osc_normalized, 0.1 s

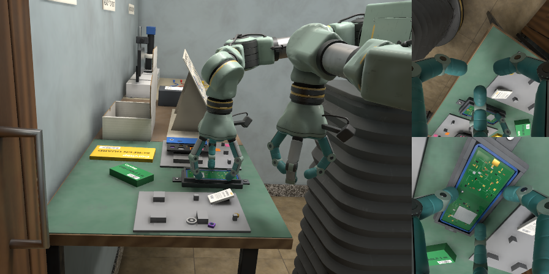R 492 28 897, 1 -3 -100, -1 100 -3, 64, tips 0 -39 147, 35 21 147, -34 20 147. L 359 215 965, 0 0 -100, 47 88 0, 36, tips 0 26 133, 22 -13 133, -22 -13 133. Base. Camera 599 846 1235, -10 -95 -29, -99 8 7

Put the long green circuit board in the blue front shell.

[-0.001, 0.000, 0.032, 0.009, 0.001, 0.000, 0.07, 0.000, 0.000, 0.000, 0.000, 0.000, 0.000, 0.000, 0.000, 0.000, 0.000, 0.000, 0.000, 0.000, 0.000, 0.000, 0.50, 0.000, 0.000, 0.000, 0.000, 0.000, 0.000, 0.000, 0.000, 0.000, 0.000, 0.000, 0.000]
